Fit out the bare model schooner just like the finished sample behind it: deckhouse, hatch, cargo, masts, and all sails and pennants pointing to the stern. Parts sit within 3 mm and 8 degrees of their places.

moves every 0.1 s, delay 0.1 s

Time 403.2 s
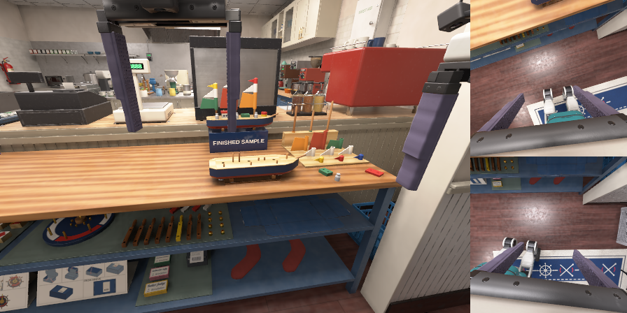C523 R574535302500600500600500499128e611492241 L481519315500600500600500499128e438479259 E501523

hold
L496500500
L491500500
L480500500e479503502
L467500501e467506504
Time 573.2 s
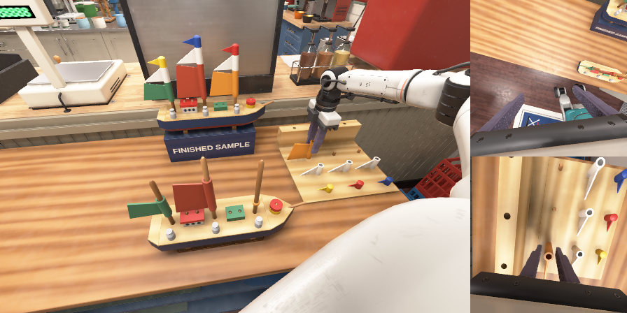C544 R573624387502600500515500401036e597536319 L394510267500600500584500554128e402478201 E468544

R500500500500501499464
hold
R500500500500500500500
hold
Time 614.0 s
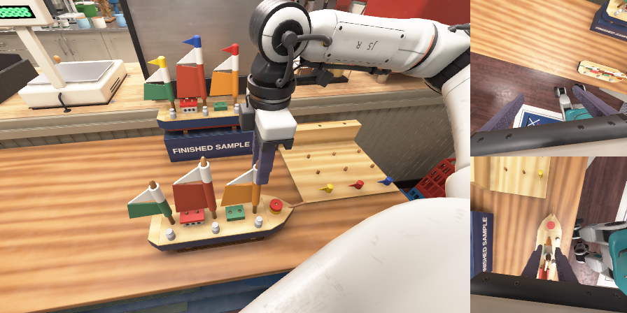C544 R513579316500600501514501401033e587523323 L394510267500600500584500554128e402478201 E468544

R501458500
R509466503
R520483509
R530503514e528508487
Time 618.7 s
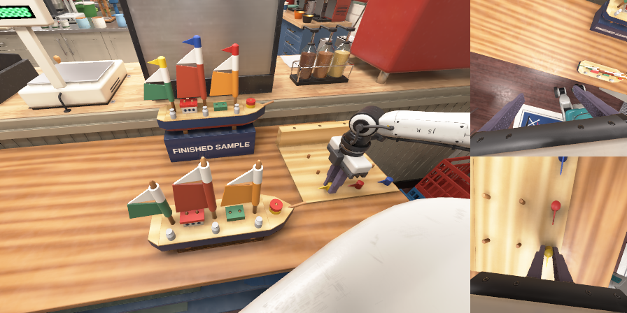C544 R579631346500600500514500401020e623538289 L394510267500600500584500554128e402478201 E468544

R482461504
R470463508
R459471511
R453478512
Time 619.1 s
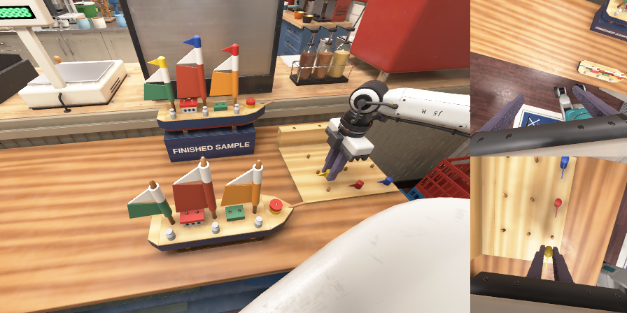C544 R570614349500600500514500401020e619537296 L394510267500600500584500554128e402478201 E468544

R452482513
R451483513e470492535 Le500500499
R450483513
R450483512501500500500
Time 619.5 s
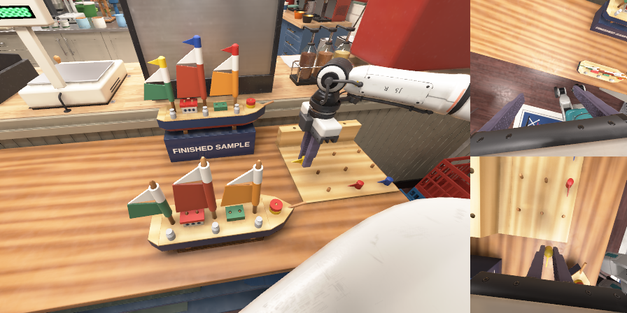C544 R551607353500600499514499401020e610536308 L394510267500600500584500554128e402478201 E468544

R450484509
R450483506
R450482502
R450482498500499500500
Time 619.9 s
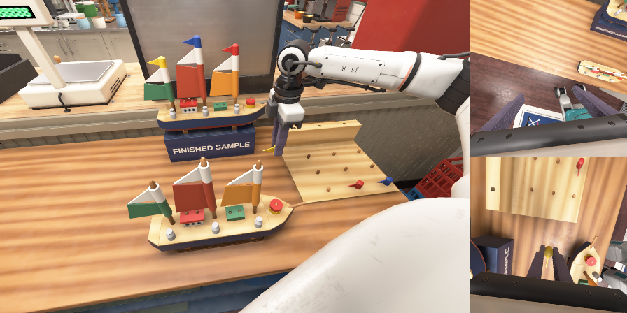C544 R529600357501600500514500401020e594532320 L394510267500600500584500554128e402478201 E468544

R451481493e461487516
R452481487e461486513
R454481482e463488510
R455481478e466489507
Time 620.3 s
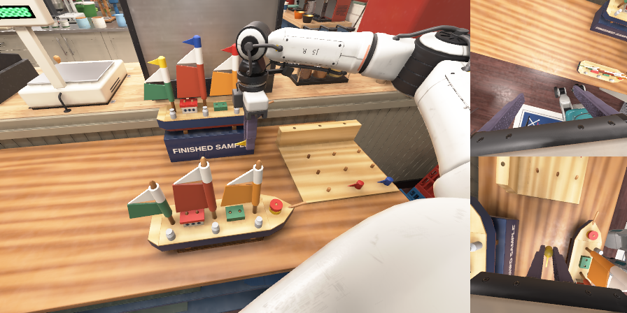C544 R505590353501600500515499401020e573525329 L394510267500600500584500554128e402478201 E468544

R458482473500500500500e465488505
R460482469
R463483466
R465484463
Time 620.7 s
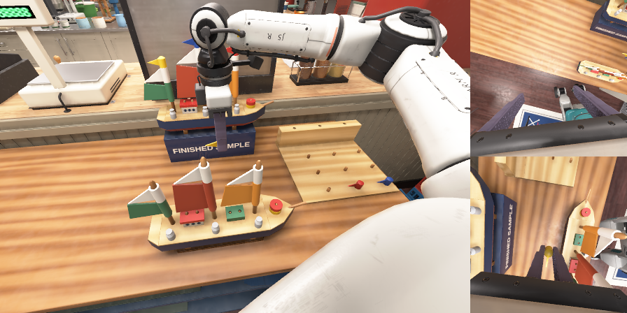C544 R487582341502600500515500401020e558520330 L394510267500600500584500554128e402478201 E468544

R466483462500500500500
R467483461
R467484461
R467485462
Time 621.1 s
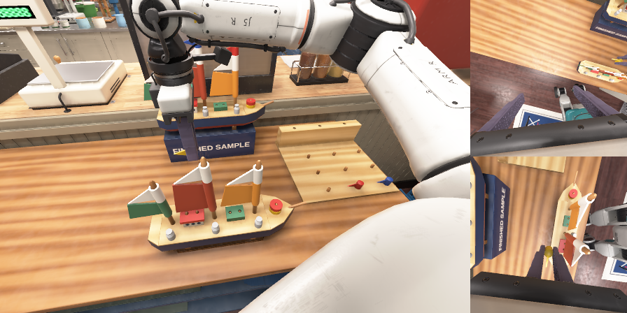C544 R474576326502600500515500401020e547517329 L394510267500600500584500554128e402478201 E468544

R470487465e467487489
R474491469e471489489
R482498479
R489503488
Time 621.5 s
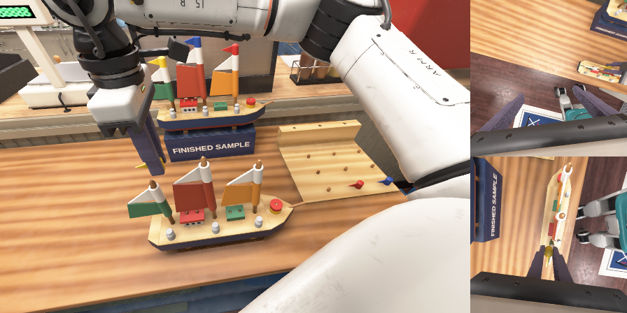C544 R459570310502600500515500401020e531511324 L394510267500600500584500554128e402478201 E468544

hold
hold
R500500500
hold
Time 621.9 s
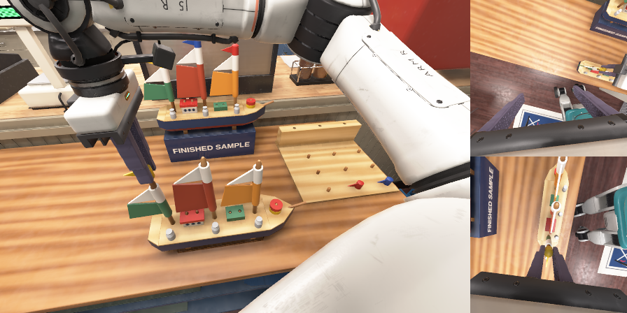C544 R458571308502600500515500401020e530511324 L394510267500600500584500554128e402478201 E468544

hold
R500504500500500499500
R500508500
R500510500
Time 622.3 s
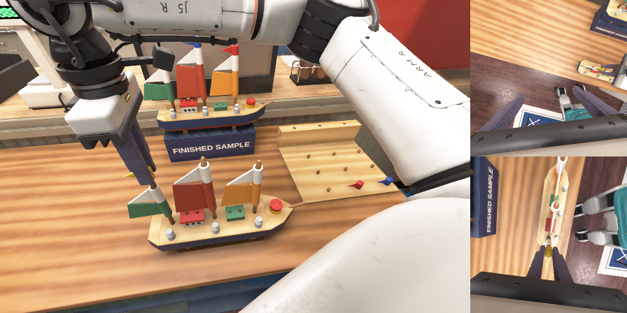C544 R458572308503600500515499401020e529512324 L394510267500600500584500554128e402478201 E468544

R500510500
R502511501500500501500
R505511501500500502500
R507507501500500502500
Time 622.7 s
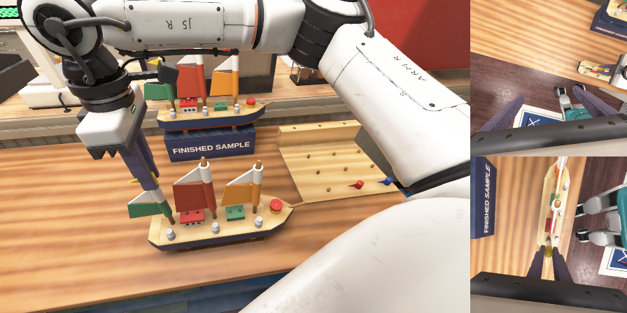C544 R458577308502600500515500401020e530514325 L394510267500600500584500554128e402478201 E468544

R508504501
R505502500
hold
R499500500
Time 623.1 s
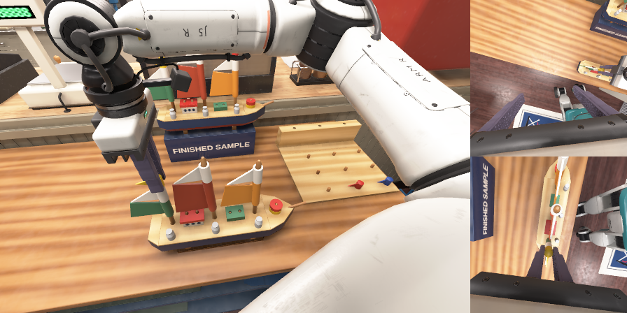C544 R461579308500600500515500401020e533515326 L394510267500600500584500554128e402478201 E468544

R496501500
R495501499
R495501499
R497501500
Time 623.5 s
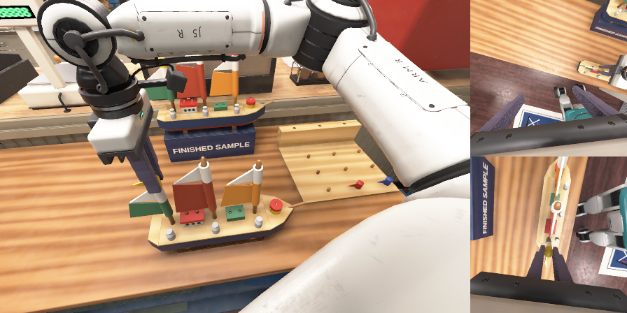C544 R459579308501600500515500401020e531515326 L394510267500600500584500554128e402478201 E468544

hold
hold
R500501500500500501513
hold
hold
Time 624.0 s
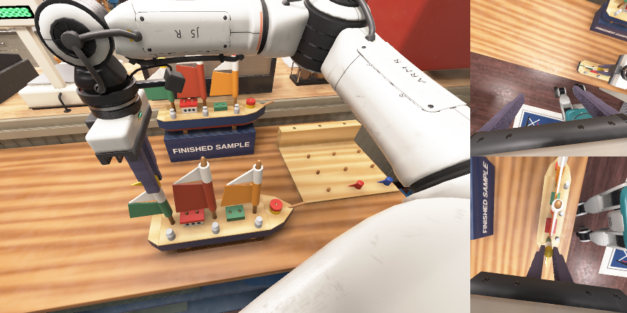C544 R459579308500600500515500401021e532515326 L394510267500600500584500554128e402478201 E468544

hold
R500499500
R500494500
R500487500500500500503
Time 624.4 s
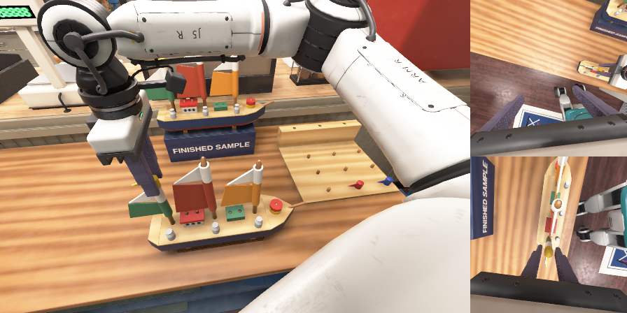C544 R459579308500600500515500401033e532515326 L394510267500600500584500554128e402478201 E468544

R500475500
R502465503
R510466511
R518474521
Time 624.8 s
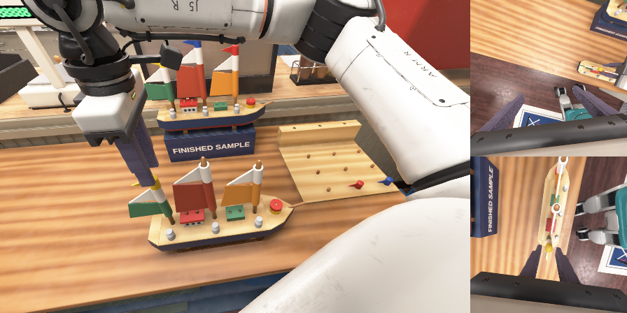C544 R459567309499600500515500401036e534510324 L394510267500600500584500554128e402478201 E468544

R527488531
R532501537
R534510539e535509508
R534514540e534509506
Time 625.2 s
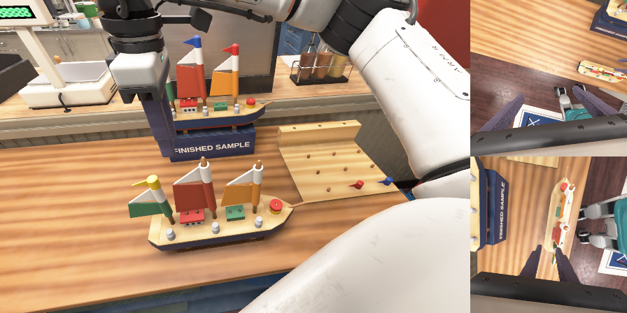C544 R470563321499600500515500401036e543511327 L394510267500600500584500554128e402478201 E468544

R534514540500500499500
R534514539
R534514539
R534514539
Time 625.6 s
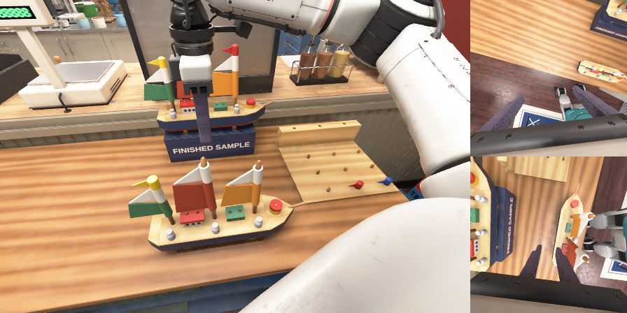C544 R486570340500600499515499401036e561517329 L394510267500600500584500554128e402478201 E468544

R534514539
R535514539
R537514536
R539515534
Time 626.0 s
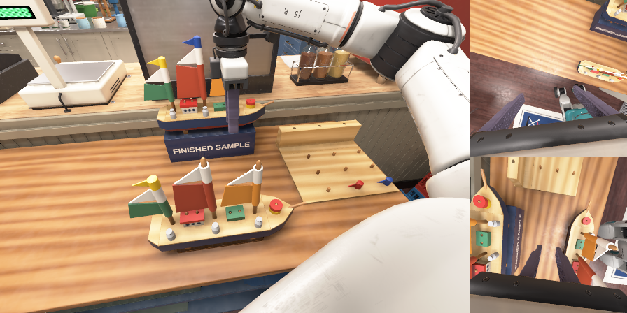C544 R502576357500600499515499401036e571522329 L394510267500600500584500554128e402478201 E468544

R541515531
R542515528e522505494
R544515525
R546515522
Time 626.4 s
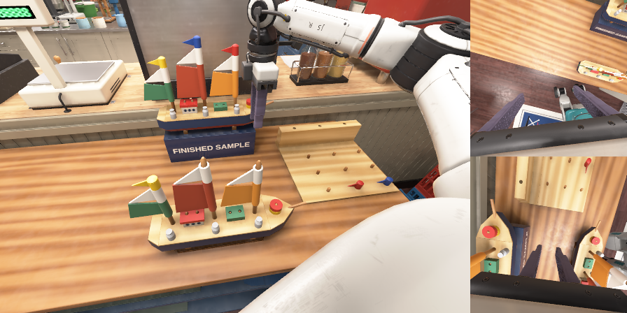C544 R520582370500600499515499401036e581526326 L394510267500600500584500554128e402478201 E468544

R548517517
R549517514
R550516509
R551516505
